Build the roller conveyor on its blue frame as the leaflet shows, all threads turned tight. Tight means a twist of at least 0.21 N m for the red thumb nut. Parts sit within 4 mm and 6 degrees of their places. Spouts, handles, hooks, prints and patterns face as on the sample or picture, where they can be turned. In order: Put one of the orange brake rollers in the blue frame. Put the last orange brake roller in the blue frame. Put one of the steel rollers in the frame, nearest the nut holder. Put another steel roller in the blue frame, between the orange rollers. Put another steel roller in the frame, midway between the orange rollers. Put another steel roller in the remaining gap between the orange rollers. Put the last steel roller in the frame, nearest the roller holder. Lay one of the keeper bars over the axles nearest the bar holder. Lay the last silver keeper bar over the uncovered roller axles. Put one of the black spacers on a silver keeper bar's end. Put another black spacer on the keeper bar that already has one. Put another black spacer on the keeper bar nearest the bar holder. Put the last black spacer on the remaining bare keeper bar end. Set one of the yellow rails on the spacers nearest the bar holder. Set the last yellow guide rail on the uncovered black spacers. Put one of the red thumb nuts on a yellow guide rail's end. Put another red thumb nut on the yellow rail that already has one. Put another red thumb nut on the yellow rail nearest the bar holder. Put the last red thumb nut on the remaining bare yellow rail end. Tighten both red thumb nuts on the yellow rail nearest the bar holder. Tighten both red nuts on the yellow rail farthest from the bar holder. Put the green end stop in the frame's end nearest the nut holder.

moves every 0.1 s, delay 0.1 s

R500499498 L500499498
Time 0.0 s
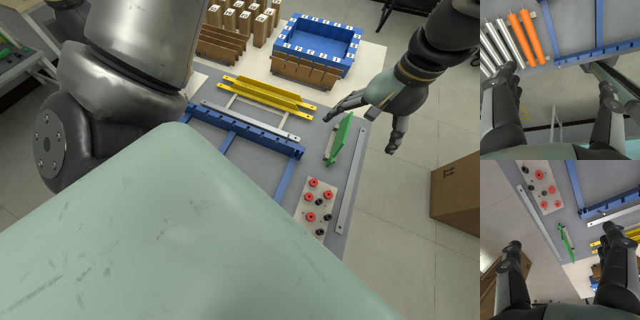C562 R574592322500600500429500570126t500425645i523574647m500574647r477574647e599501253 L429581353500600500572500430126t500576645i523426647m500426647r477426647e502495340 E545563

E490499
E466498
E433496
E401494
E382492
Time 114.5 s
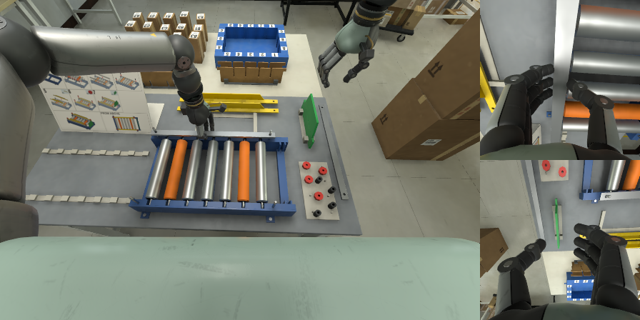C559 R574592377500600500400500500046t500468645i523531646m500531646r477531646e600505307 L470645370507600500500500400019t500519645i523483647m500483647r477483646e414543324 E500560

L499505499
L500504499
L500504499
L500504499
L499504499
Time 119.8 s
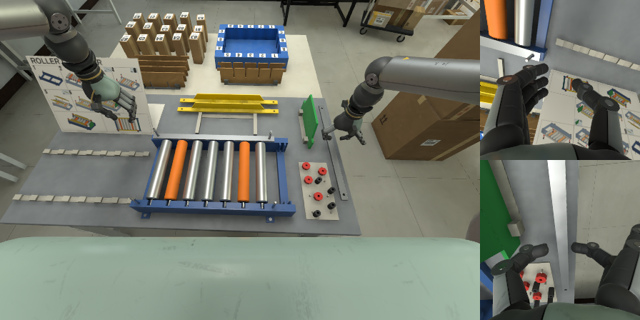C559 R601660370501600499600499497033t500474629i523603629m500524630r477603629e619548310 L402622369500600502402501480038t500529645i523473647m500473647r477473646e384525300 E500560

R501515499500500501500
R502519500
R502518500
R501516499
R500512498
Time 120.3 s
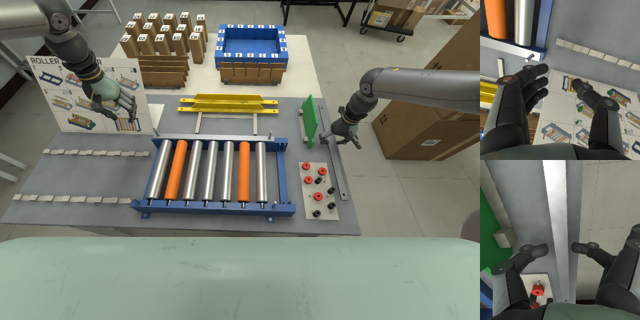C559 R602669371500600499600500497033t500474629i523603629m500524630r477603629e617553311 L402622369500600502402501480038t500529645i523473647m500473647r477473646e384525300 E500560

R500509499
R500505499
hold
R500500499
Rt500502500m500499500
Rt500505500m500495500
Rt500508500m500492500
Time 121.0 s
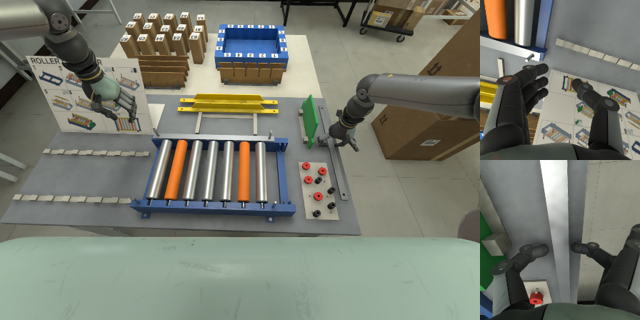C559 R602672371500600499600500497033t500474629i523603629m500524630r477603629e616556312 L402622369500600502402501480038t500529645i523473647m500473647r477473646e384525300 E500560

Rt500511500m500490500
Rt500502498i500498502m500494497r500498502
Rt500504496i500495505m500489493r500495505
Rt500508493i500494505m500482488r500494505
Rt500509495i500493505m500484491r500493505
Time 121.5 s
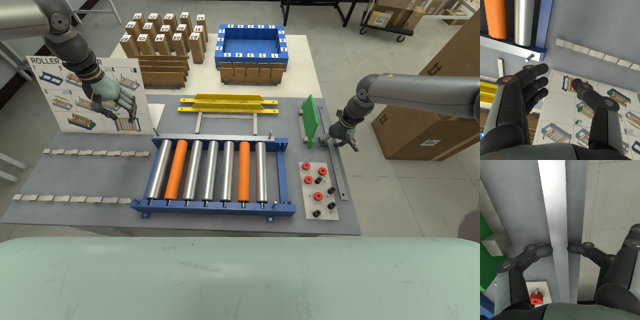C559 R602673371500600499600500497020t500480628i523601630m500517629r477601630e616556312 L402622369500600502402501480038t500529645i523473647m500473647r477473646e384525300 E500560

Rt500512495i500494505m500482491r500494505
Ri500493505r500493505
Ri500493504m500481490r500493504
R500498499t500512494i500494504r500493504
R500494499i500493504r500493504
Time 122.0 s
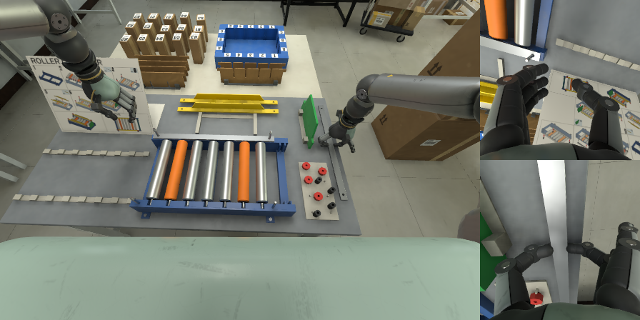C559 R602673371500600499600500497018t500481628i523590639m500517630r477590639e616556312 L402622369500600502402501480038t500529645i523473647m500473647r477473646e384525300 E500560

R500488499i500493504r500493504
R499478499r500493504
R498467498i500496502r500495503
R494457496i500496502r500496502
R490452493
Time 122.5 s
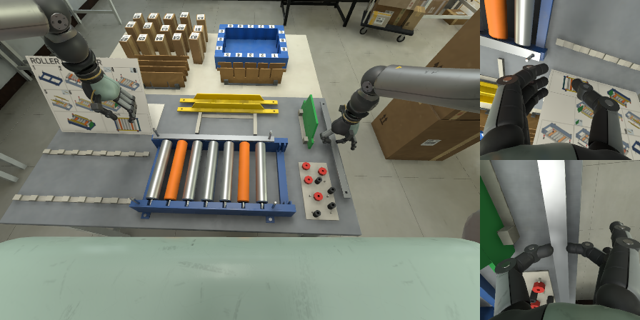C559 R601664370500600500600500497018t500481628i523582643m500517630r477581644e618551310 L402622369500600501402501480038t500529645i523473647m500473647r477473646e384525300 E500560

R483452490
R477455486
R470462483499503500500
R465470480499508501500
R461476478500513501500
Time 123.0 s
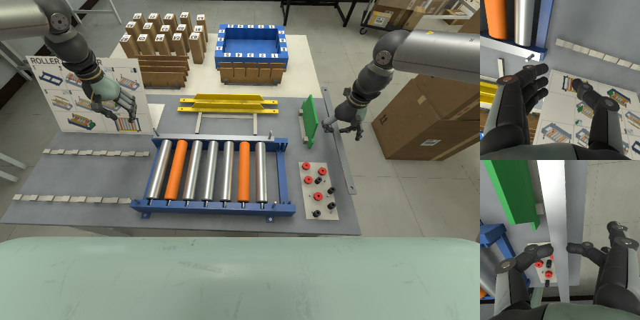C559 R591640365500600500600500495018t500481628i523579645m500517630r477578645e623539305 L402622369500600502402501480038t500529645i523473647m500473647r477473646e384525300 E500560

R460482477500517500500e494492504
R459488476500519501500e491494507
R459492476500519501500e488492509
R458495476500519501500e485490511
R457497476500518501500e482494514
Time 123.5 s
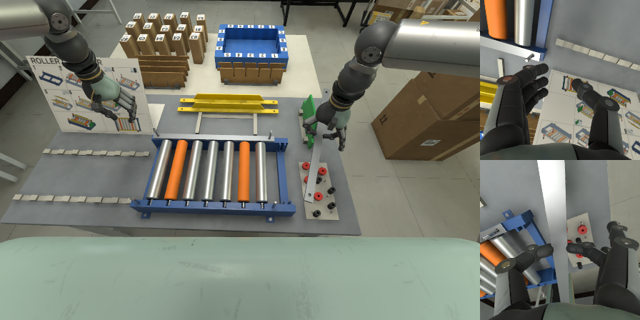C559 R569632353499600500593501464018t500481628i523579645m500517630r477578645e620534306 L402622369500600501402501480038t500529645i523473647m500473647r477473646e384525300 E500560

R457498475500518501500e482500515
R458499475500519501500e480502516
R458499475500519501500e474502518
R458498476500518501500e470494518
R457499475500518501500e464490518
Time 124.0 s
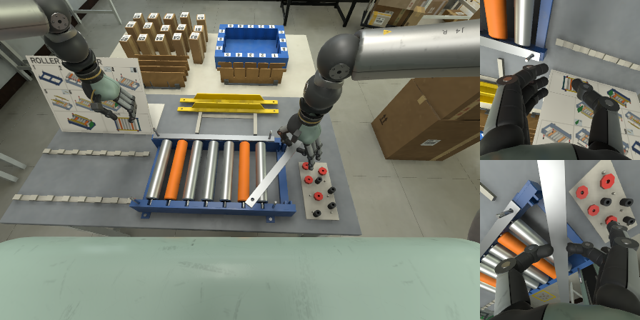C559 R545631340499600502575502434018t500481628i523579645m500517630r477578645e610532314 L402622369500600501402501480038t500529645i523473647m500473647r477473646e384525300 E500560

R457499475500519501500e463493517
R458498475500519501500
R458498475501518500500
R458499475501517500500
R458499474500516501500e454497511
